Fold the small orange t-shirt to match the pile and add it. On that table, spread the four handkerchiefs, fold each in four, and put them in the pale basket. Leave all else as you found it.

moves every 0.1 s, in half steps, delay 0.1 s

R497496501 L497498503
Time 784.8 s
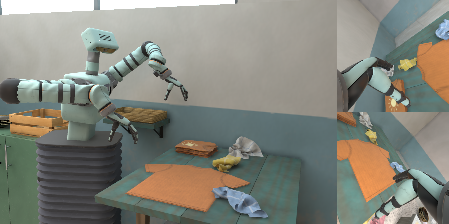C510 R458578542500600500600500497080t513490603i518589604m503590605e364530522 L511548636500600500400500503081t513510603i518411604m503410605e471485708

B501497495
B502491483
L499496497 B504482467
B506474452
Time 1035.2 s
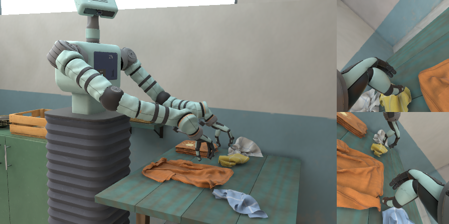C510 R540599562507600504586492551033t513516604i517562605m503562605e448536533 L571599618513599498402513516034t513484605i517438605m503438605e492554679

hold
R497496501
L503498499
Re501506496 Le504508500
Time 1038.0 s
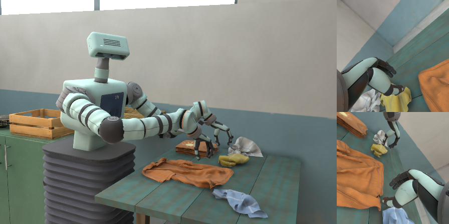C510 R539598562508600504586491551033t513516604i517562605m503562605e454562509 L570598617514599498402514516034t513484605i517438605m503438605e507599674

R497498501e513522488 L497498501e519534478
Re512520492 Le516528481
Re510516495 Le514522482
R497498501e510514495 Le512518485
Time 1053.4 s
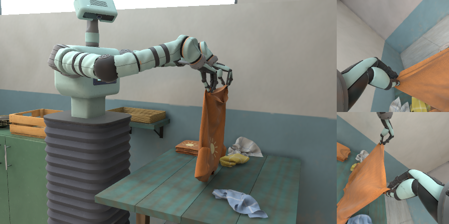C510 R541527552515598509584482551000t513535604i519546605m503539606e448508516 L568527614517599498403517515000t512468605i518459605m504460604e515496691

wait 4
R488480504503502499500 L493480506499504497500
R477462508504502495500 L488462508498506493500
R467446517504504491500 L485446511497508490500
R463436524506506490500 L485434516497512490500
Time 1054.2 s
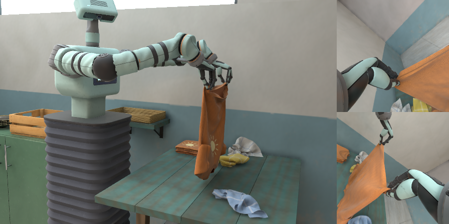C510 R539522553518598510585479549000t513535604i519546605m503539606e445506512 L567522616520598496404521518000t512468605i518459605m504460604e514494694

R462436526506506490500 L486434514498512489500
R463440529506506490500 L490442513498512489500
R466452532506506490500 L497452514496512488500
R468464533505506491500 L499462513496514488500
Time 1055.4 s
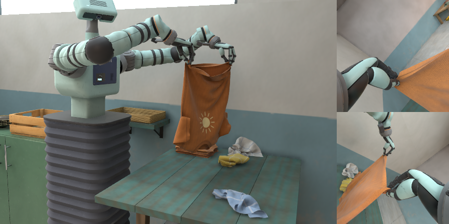C510 R520500580532594511590466528000t513535604i519546605m503539605e445491513 L575500622527594480424533555000t512468604i518459605m504460604e511492704

R484490563500512500500 L525490501501524498500
R486492563500512500500 L522492500499524497500
R488494564500510500500 L516494498499524497500
R492494565500510500500 L512494496500524500500
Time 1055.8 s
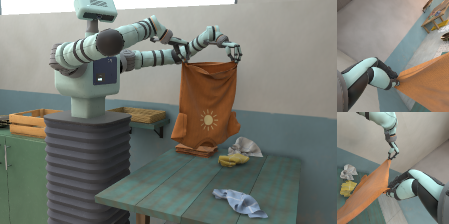C510 R518499595533594507592466520000t513535604i519546605m503538605e452484522 L581499622523594475435534568000t511468604i518460605m504460604e512494701

R496496571499508502500 L508496495500524500500
R500498577500508504500 L507498494499524497500
R501500584500508504500 L508500495499524497500
R502500589499508504500 L507502494500524500500
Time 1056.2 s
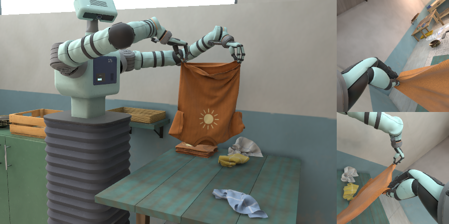C510 R518499611531595505594469513000t513535604i519546605m503538605e460477538 L583499621518594471450534579000t511468604i518460605m504460604e514496695

R504500588499508502500e530490589 L505502493500522500500
R505502581501506503500e524496587 L505502493501522498500
R504504572501506503500 L503502493503524499500
R503506563501508503500 L500506494502524501500
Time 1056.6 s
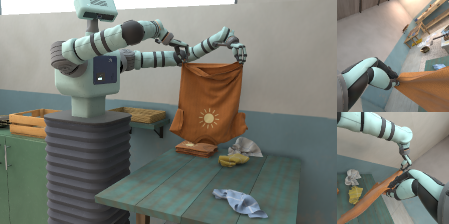C510 R520501631528596502596472508000t513535604i519546605m503538605e465474558 L586501620513594468465534587000t511468604i518460605m504460604e516496687

R503504546501508503500 L500504494500522500500
R500508532501508503500 L498508493501520498500
R499518514500508504500 L494520489504514500500
R496532500500508506500 L489532483506506500500
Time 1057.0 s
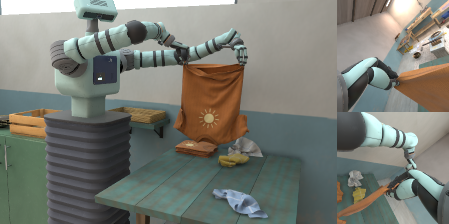C510 R521503640525597500597475502000t513536604i519546605m503538605e465474568 L586503619507594467480534592000t511468604i518460605m504459604e517494678

R494550493502508507500 L486548475508502501500
R495564492501508509500 L484564470510500502500
R493566491501508509500 L483566467508500501500
R492562488502508507500 L481560467506498502500
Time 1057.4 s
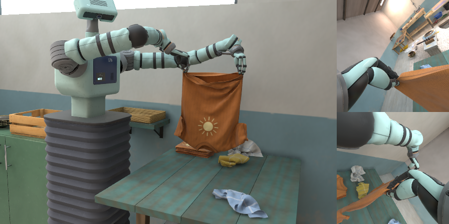C510 R521516639519598499598481495000t513536604i519546605m503538605e467480569 L584516613506596473481527594000t511468604i518460605m504459605e517502678

R489556485500508504500 L481556467506496502500
R486552480500508504500 L480552464504494500500e498526499
R485550473500506504500 L478548462502492501500e499524497
R484548468501506503500 L478548462502494501500e500524489
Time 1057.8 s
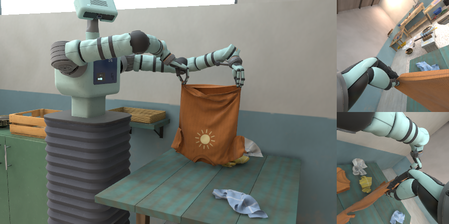C510 R519529636515599499598485489000t513536604i519546605m503538605e468485565 L580529606506597477478523595000t511468604i518460605m504459605e516508679

R481548465501506503500 L477550459504494501500
R479546460499506504500 L478546457504494501500
R477546455499508504500 L477544455503494499500
R477546450500508504500 L475544454503494499500
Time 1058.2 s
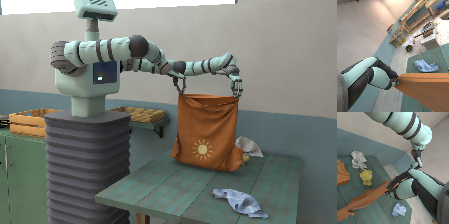C510 R515541627513599498598487485000t513536604i519546605m503538605e468490558 L576541597505598480473521594000t511468604i518460605m504459605e516514676

R474542447500506504500 L473544453502494501500
R471542442500506504500 L475542449502492501500
R471540437500506504500 L474540447504492500500
R469538436500506504500 L473536449504494500500i495526484
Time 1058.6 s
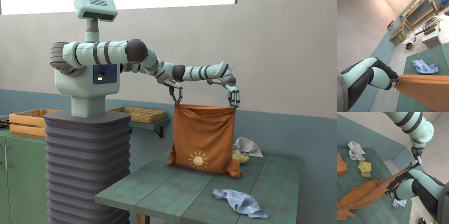C510 R510551615510599499597490480000t513536604i519546605m503538605e466494547 L571552586506598482468519593000t511467604i518460605m504459605e515518669

R474530447499506502500 L476526456502496501500
R480520462499504502500 L482518469502496501500
R490508481499502502500 L489508485
R495500496
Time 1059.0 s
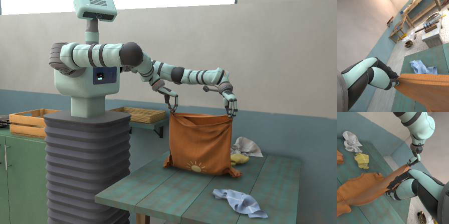C510 R505558604509600499597491477000t513536604i519546605m503538605e464496540 L567558577506599485464516592000t511467604i518460605m504459605e514519664

hold
hold
hold
hold
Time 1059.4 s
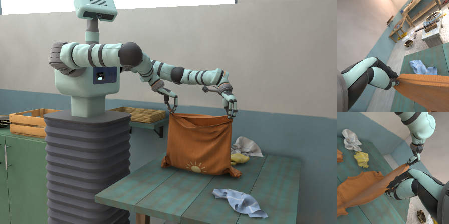C510 R505558605508600498597492477000t513536604i519546605m503538605e464496540 L567558577506599484464517592000t511467604i518460605m504459605e514519664

hold
hold
L497496501
R499496504 L499496504m501514492 B500499500
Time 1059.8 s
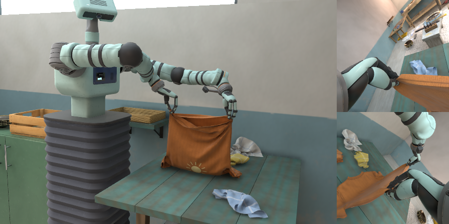C510 R505558604508600498597492477000t513536604i519546605m503538605e464496540 L567558577506599485464517592000t510467604i518460605m504458605e514519664

R500496506 L500496506 B500497500
R501496509 L501496509 B500495500
R501498509 L500496511 B500494500
R502498511 L502496511 B500492500
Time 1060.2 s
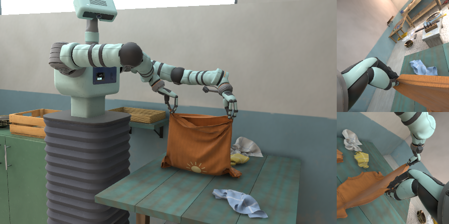C510 R505558605508600498597492477000t513536604i519546605m503538605e464496540 L568558578506599484464517592000t510467604i518461605m503459605e513520664

R504496517 L504496517 B500490500
R505496519 L505496519 B500489500
R507496522 L507496522 B500487500
R508496524 L508496524 B500486500
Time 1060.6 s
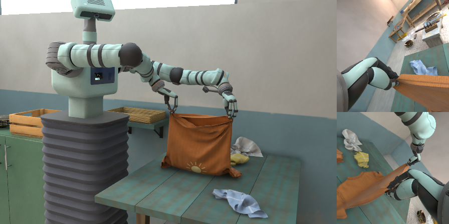C510 R505558605508600498597492477000t513536604i519546605m503538605e464497540 L568558578506599484465517592000t510467604i518461605m503459605e511520662

R508496524 L508496524 B500486499
R509496527 L509496527 B500485499
R509498527 L510498530 B500484500
R509498527 L509498527 B500484500
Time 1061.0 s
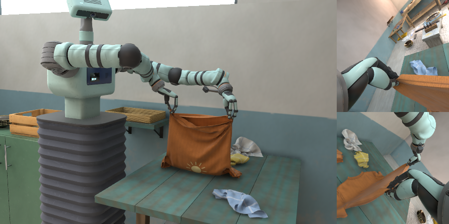C510 R505558605508600498597492476000t513536604i519546605m503538605e462498540 L568558578506599484465517592000t510467604i518461605m503459605e509520660

R509496527 L509496527 B500485500
R509496527 L509494527 B500485500
R511496528 L509496527 B500485500
R510496525 L507498526 B500485500
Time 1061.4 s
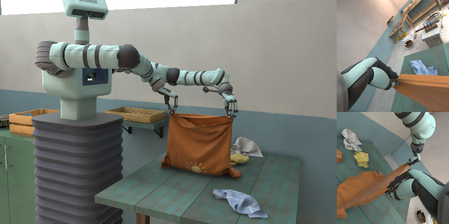C510 R505558605508600498597492476000t513536604i519546605m503538605e461499541 L568558577506599484465517592000t510467604i518461605m503459605e506521657

R506496524 L508496524 B500486499
R505496521 L507496522 B500487499
R505498519 L505496519 B500489500
R506498517 L504496517 B500490500
